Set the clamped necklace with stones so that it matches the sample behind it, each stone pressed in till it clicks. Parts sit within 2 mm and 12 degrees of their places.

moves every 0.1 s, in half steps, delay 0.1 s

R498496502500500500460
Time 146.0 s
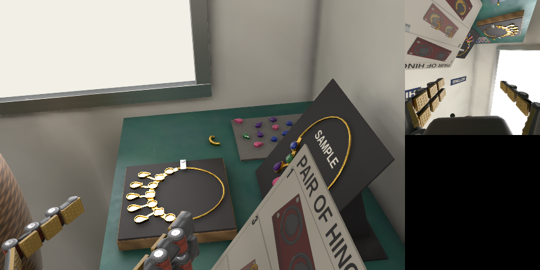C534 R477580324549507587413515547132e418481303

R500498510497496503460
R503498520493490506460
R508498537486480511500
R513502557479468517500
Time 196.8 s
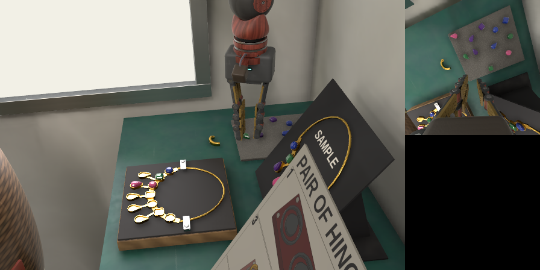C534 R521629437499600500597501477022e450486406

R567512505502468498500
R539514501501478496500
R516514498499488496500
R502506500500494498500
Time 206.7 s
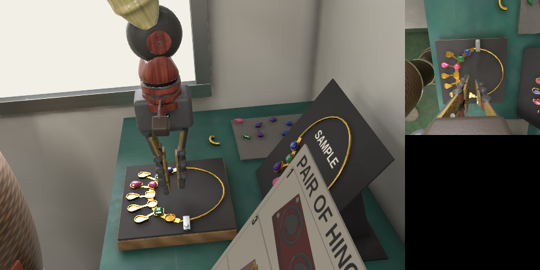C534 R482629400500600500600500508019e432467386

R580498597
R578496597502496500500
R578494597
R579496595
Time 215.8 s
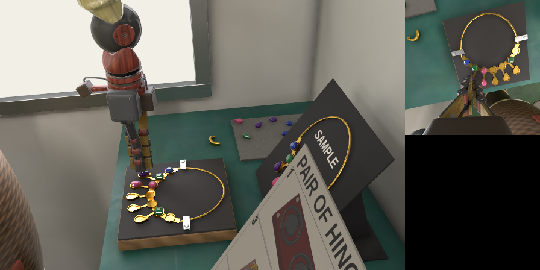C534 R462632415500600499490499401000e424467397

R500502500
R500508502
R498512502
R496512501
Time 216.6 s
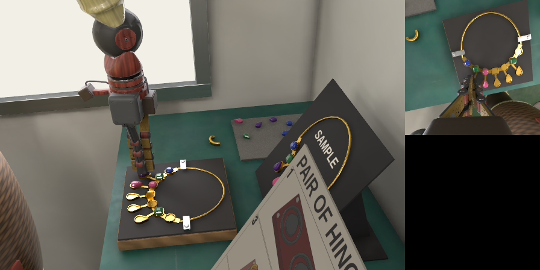C534 R462634416501600499490500401000e426468398

hold
R495500497500500502522
R498484500
R520472516502490500500
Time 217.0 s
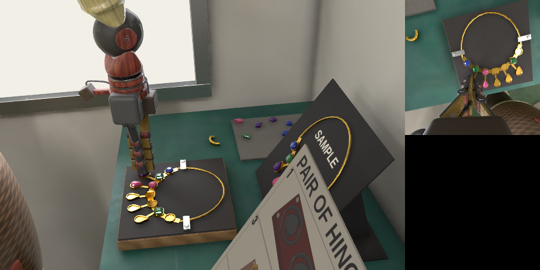C534 R462634416500600499490499401000e426468398

R545464535502480498500
R570476554500472500500
R585490567500466500500
R595496573500464500500
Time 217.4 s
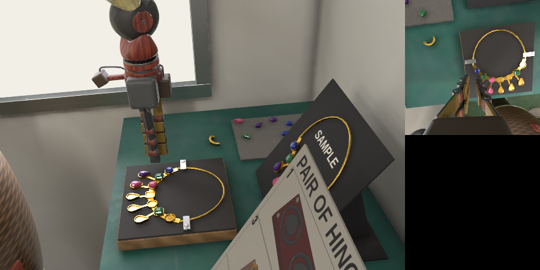C534 R471629423500600500502500400019e427468400

R594496571500466500500
R592496569502466500500
R592494569502464498500
R592494571502464498500
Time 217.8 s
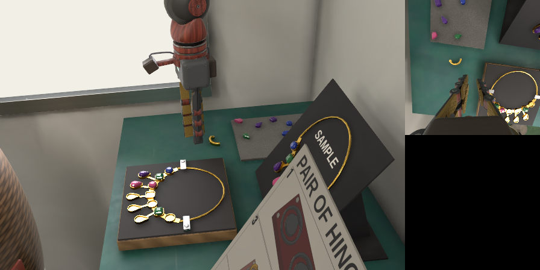C534 R492629439499600499528499404022e437476407

R592496571502466498500
R594498569502466498500
R591500567502466498500
R575506557502470500500
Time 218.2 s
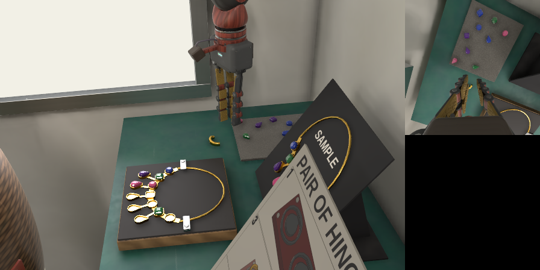C534 R513629454499600499552499415022e446488415

R555512545502478500500
R532514525503486497500
R513514511503490497500
hold
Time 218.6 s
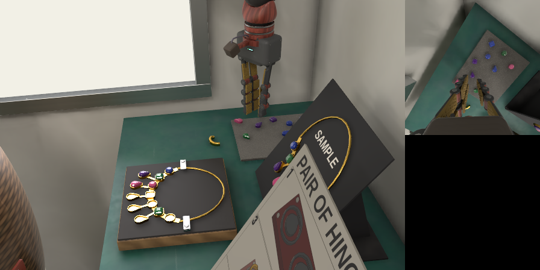C534 R526632464499600499567500425022e454500420

R498498498
R498496498500500498500
hold
hold
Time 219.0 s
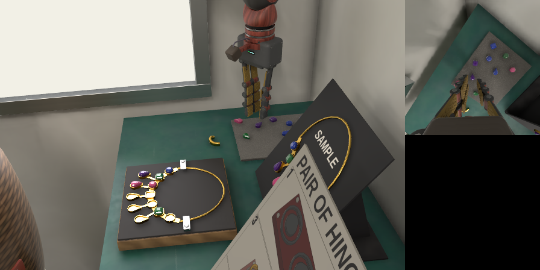C534 R527633464500600500568500427022e454501421

R500514498500502500500
R500528498
R500534498500502500500
R498526498
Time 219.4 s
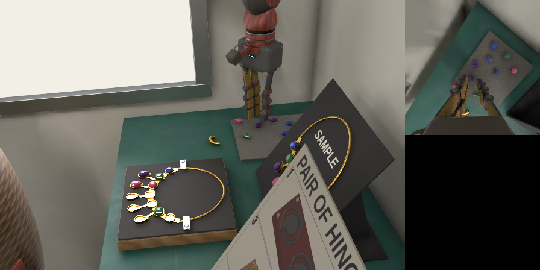C534 R527637464500600499568500426022e455503421

R495516497
R496506499502500500488
hold
R498498498
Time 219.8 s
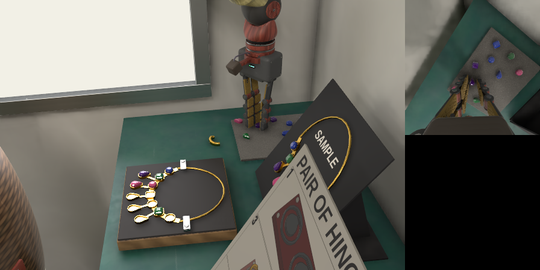C534 R527641465500600500567500426022e456506422

hold
hold
R498496498
hold
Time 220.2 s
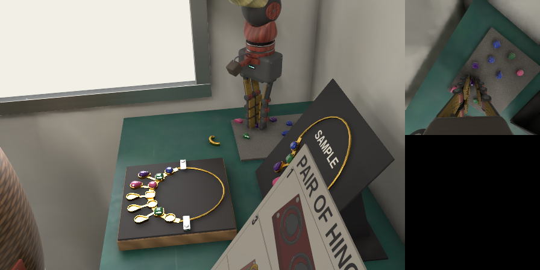C534 R527642464500600500567500426013e456506422

hold
R498496498500500498497
hold
hold
hold
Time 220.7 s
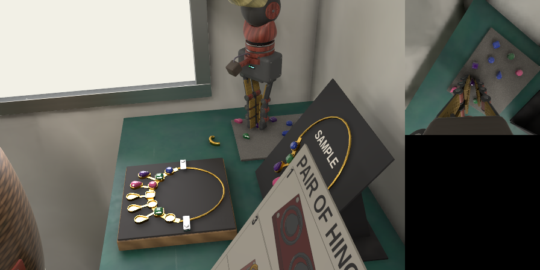C534 R527642464500600500567500426013e456506422

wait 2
R498482498
R495464497500502500500
R487444487500506500500
R474436469500512500500
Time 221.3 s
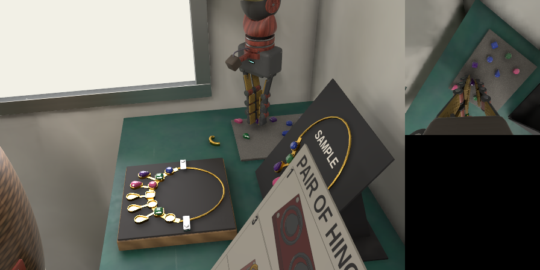C534 R527637464500600500567500425013e455504421

R456446442500518500500
R436468418500520500500
R425486406500520502500
R425492406498522502500
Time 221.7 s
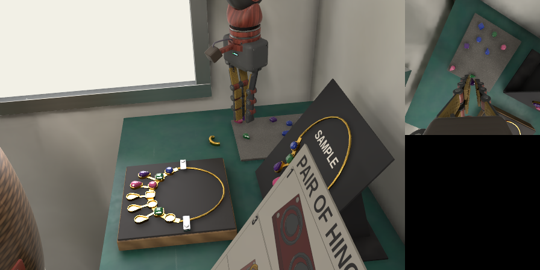C534 R516629451501600500556500417013e448489414

R428496408498522500500
R428498408498520500500
R425498406498520502500
R425496404498520502500
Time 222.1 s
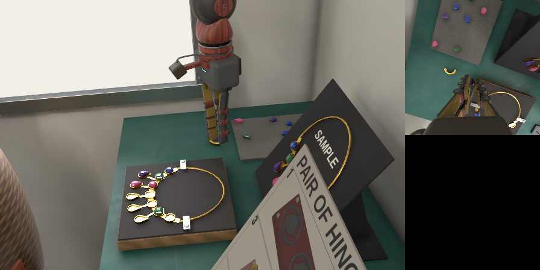C534 R501628431501600500543500410013e441478404

R425496404498520500500
R425496406498522500500
R425498406498522502500
R425498406498520502500
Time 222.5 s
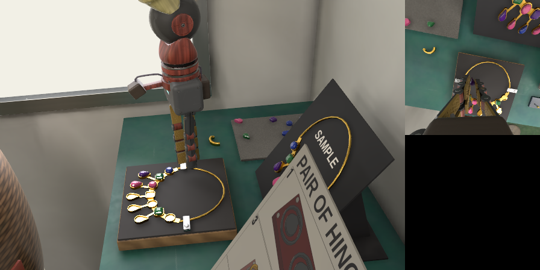C534 R485628411501600500528500404013e433470393

R425498406498520500500
R428496410498520500500
R437498422498518500500
R451502439498514500500
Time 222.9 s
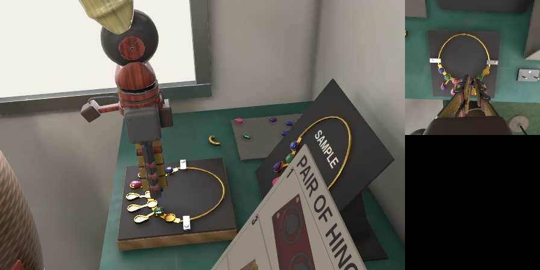C534 R469628391500600500513500401013e426465383

R470506460498508500500
R484508477498504500500
R491504490
hold
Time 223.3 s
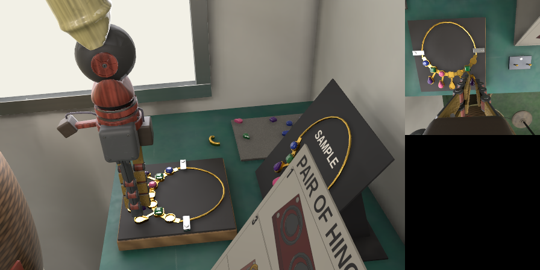C534 R464630384500600500507500400013e424464378

hold
R498506500
R498514498
R500516498
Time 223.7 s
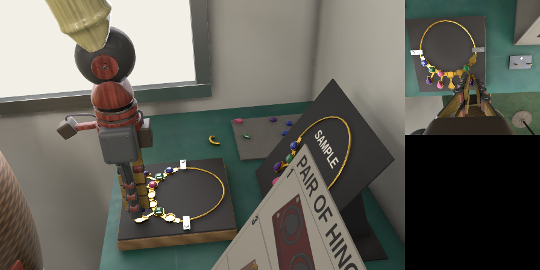C534 R463632384500600499507499400013e425465378

R500510498
R498508498
R498504498
R498502498
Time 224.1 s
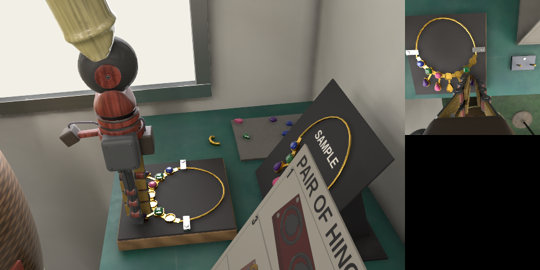C534 R464635383500600499507499400013e427467379

R498500500
hold
R498498498
hold
R498498498
hold
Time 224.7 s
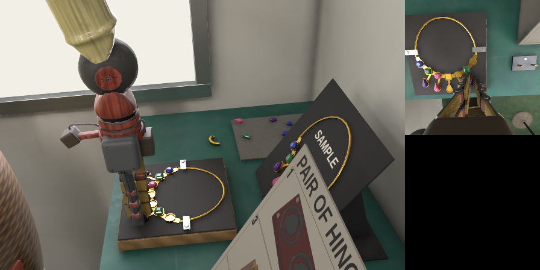C534 R464635384500600499507499400013e428467379

hold
R498498498500502500505
Re520496499
R498496498
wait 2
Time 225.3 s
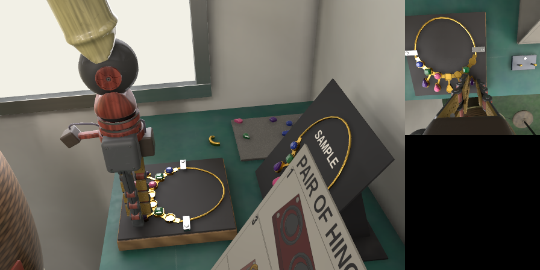C534 R464635383500600499507499400018e429467379

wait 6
R498496498
R498490500
R498480502
R498480502502500500482
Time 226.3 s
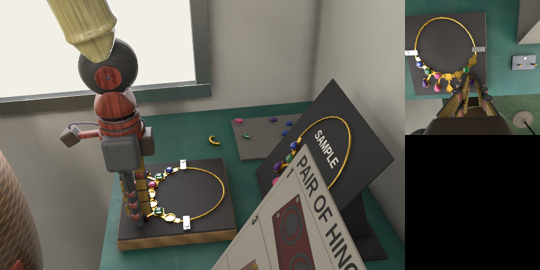C534 R464634384500600499507499400018e429467379

R498488500
hold
hold
hold
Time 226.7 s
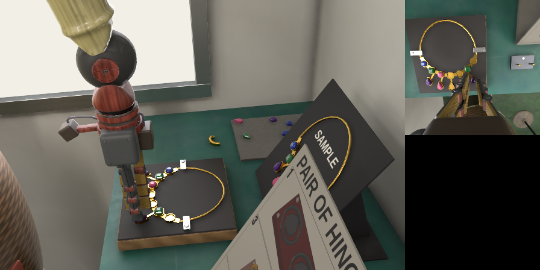C534 R464632384500600500507500400018e427465379

hold
hold
hold
hold
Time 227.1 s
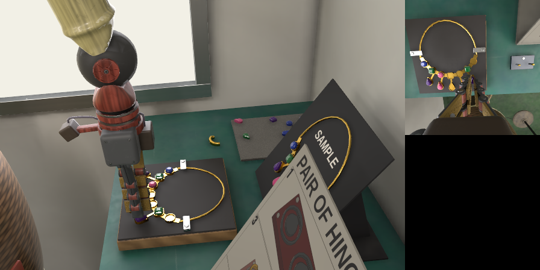C534 R464632384500600500507500400001e427465379

hold
R498500500
R498504502
R498508502
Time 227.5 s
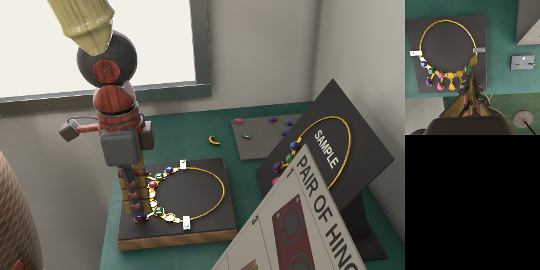C534 R464632384500600500507500400000e427465379

R498512500
R498512498
R496512499
R496514499
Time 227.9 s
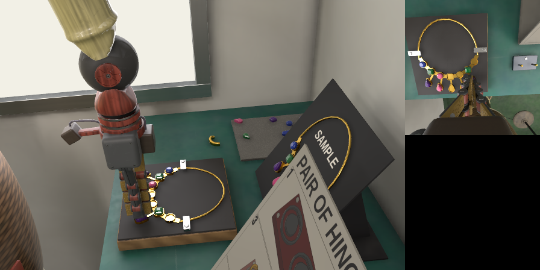C534 R464634385500600500507500400000e429467379

hold
hold
hold
R496498499500498500522
R500484502500500500500
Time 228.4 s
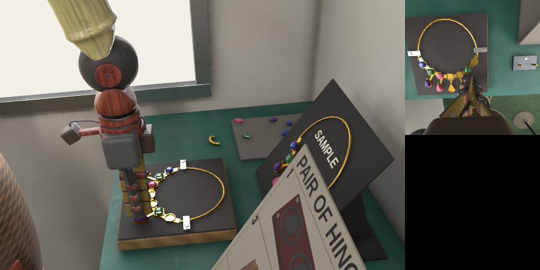C534 R464634385500600500506500400000e429467379

R521472518500504500500
R545464537500510500500
R569476560500512500500
R583490575502514500500
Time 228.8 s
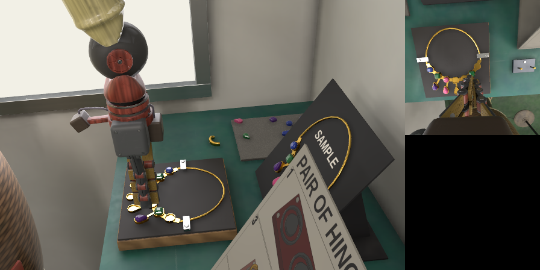C534 R469630389500600499503499400002e427465381

R587496585502516500500
R585496585502516500500
R581496586502516500500
R581496586502516500500
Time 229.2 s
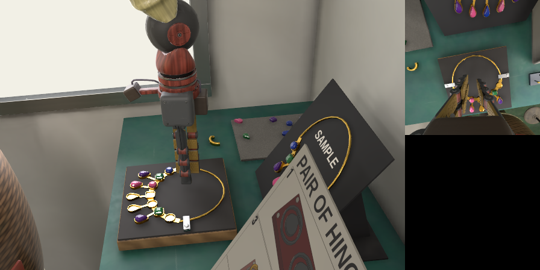C534 R488629406500600499492499400022e435470390

R583496586502516498500
R587496585502516498500
R590496580502516498500
R593496573502516498500
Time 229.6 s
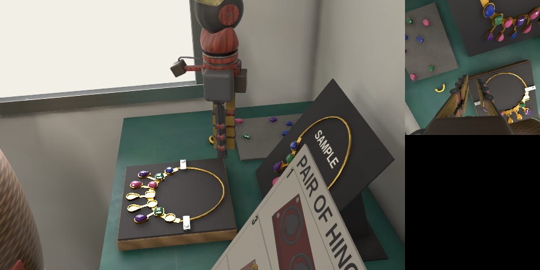C534 R506629425499600499480499402022e444479400

R599498566502516498500
R604496558502516498500
R609498547502516500500
R609498537502516498500
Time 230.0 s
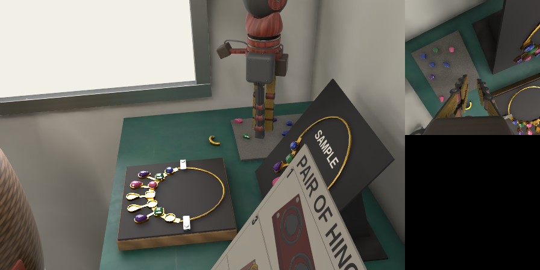C534 R528629440499600499468499405022e454492407

R595506521502512498500
R572510510502510498500
R543516500
R520514497501504496500
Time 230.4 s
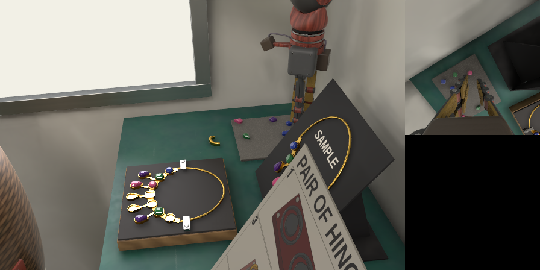C534 R549631446498600499459499409022e465508410

R503508497
hold
hold
R497512497
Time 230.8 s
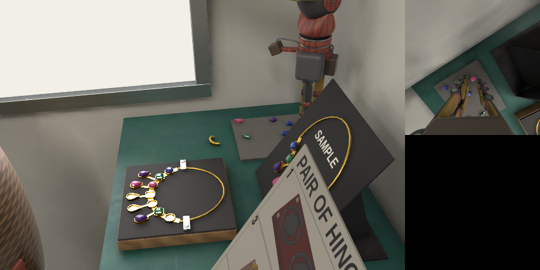C534 R552633446500600499458500409022e466512410

R497528497
R495534497
R498526498
R498514498
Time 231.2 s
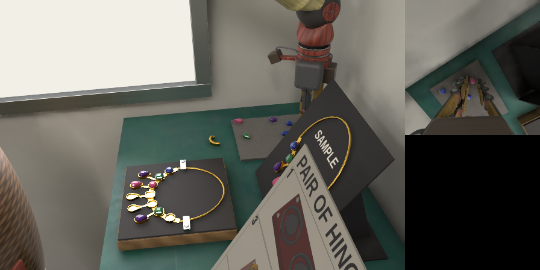C534 R552639445500600499458499409022e467515411

R496506499502500500489
R498500498
R498498498500500500500
R498496498
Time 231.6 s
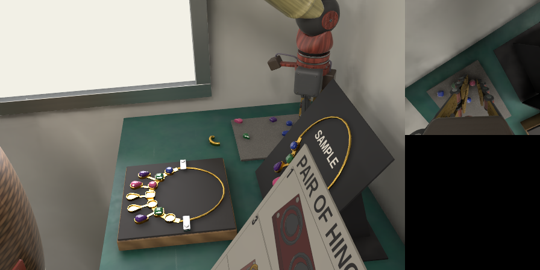C534 R552642445500600500458500409022e468517411

hold
hold
hold
hold
R498482498
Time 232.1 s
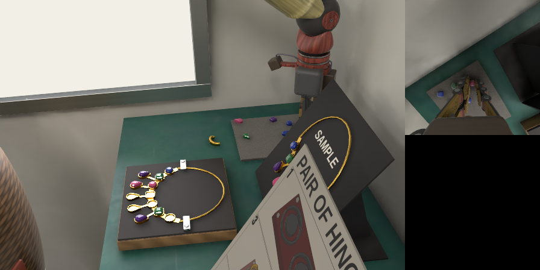C534 R552642445500600500458500409014e468517411

R494466499
R481446496
R461436490
R430444483500502500500
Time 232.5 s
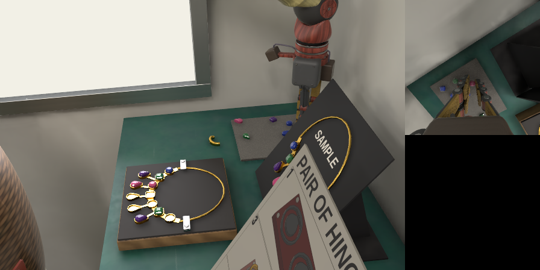C534 R549634445500600500458500409014e466511410

R402466473
R388486466
R389492462
R392496457
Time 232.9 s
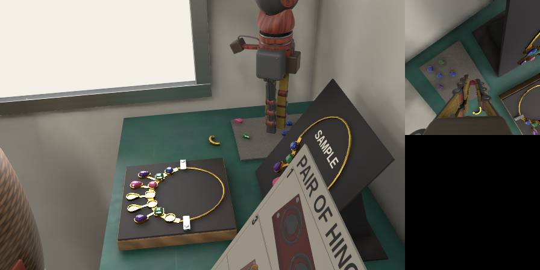C534 R529628439501600500457501410014e455493407

R392498451498502502500
R395498446
R398496439
R403496434
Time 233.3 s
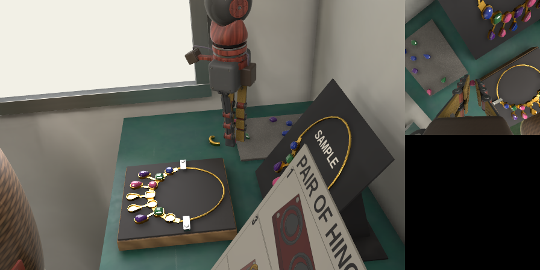C534 R507628429501600500456500410014e444480402

R406496429500502502500
R409496426
R412496422
R415498417
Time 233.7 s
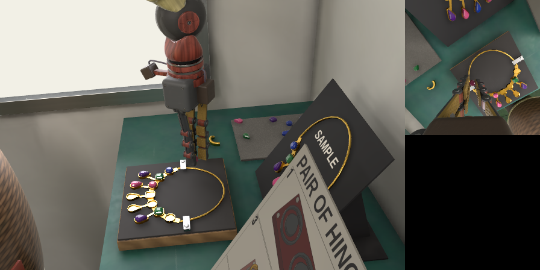C534 R487628414501600501455501411014e434471394

R422498417
R436500426498502500500
R452502441
R469506462
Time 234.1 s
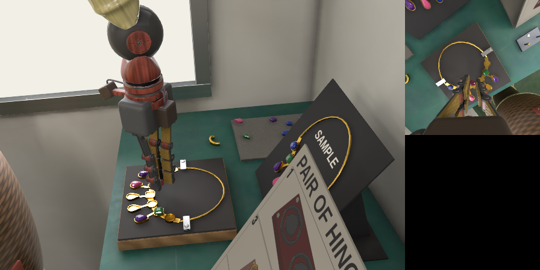C534 R471629397501600501455501411014e427466386

R483508479
R491504490
hold
hold
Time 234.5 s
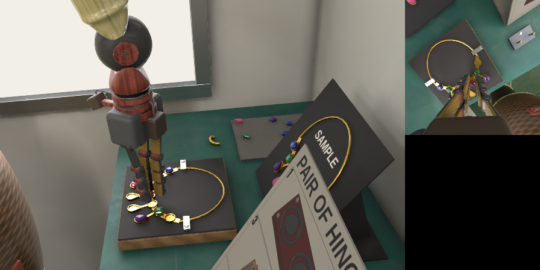C534 R468630393500600500455500411014e426466383

hold
R498506498
R500514498
R500516498
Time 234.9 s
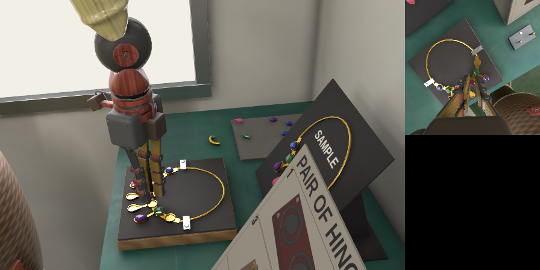C534 R468632393500600500455500411014e427466383

R498510500
R498506500
R498504498
R498504498
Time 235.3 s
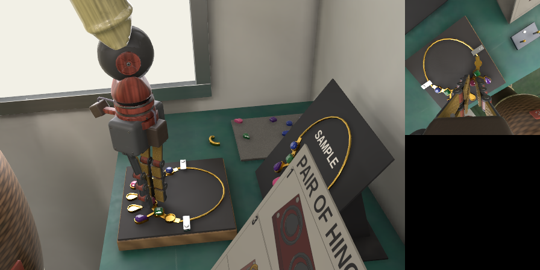C534 R469634393500600500455500411014e429468384

R498502498
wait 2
R496498499500500500510
R496498499500500500506
hold
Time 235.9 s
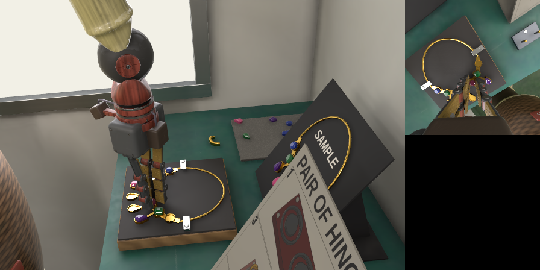C534 R469635393500600500454500411014e430469384

hold
hold
R498498498
hold
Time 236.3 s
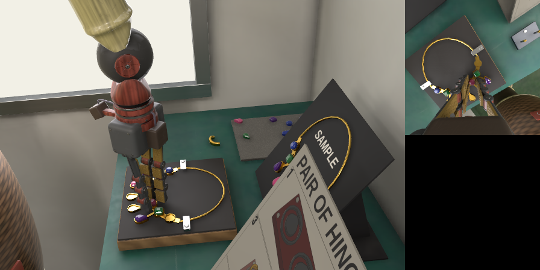C534 R468635393500600500454500411020e430469384

hold
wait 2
R498496500
hold
R498490500
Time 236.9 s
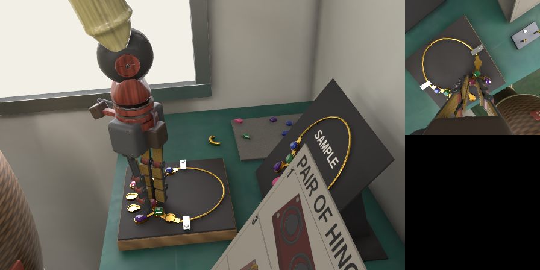C534 R468635393500600500455500411021e430469384

R500480500
R500478500500500500480
R498488500
hold
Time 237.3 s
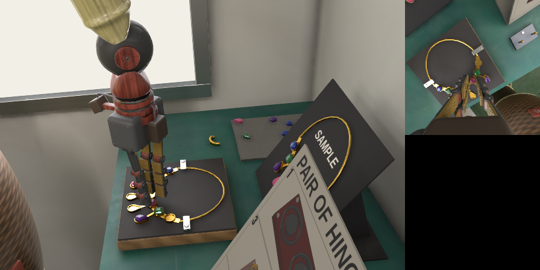C534 R469632393500600500455500411020e428467384

hold
hold
hold
hold
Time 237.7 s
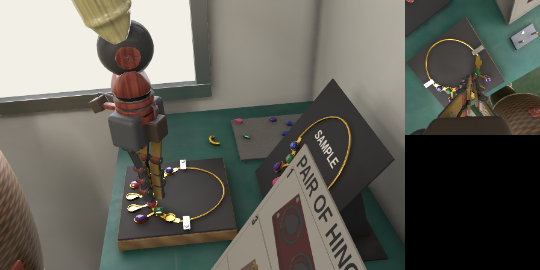C534 R469632394500600500455500411000e428467384

hold
R498500500
R500504502
R498508502
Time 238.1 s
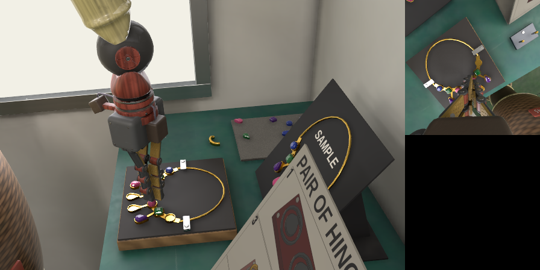C534 R469633394500600500455500411000e428467384

R498512500
R498512498
R497512497
R497514497
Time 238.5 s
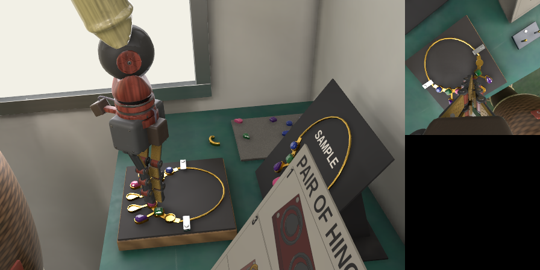C534 R469634394500600500455500411000e429468385

hold
hold
hold
R497500497500500500522
R500486500500498500500
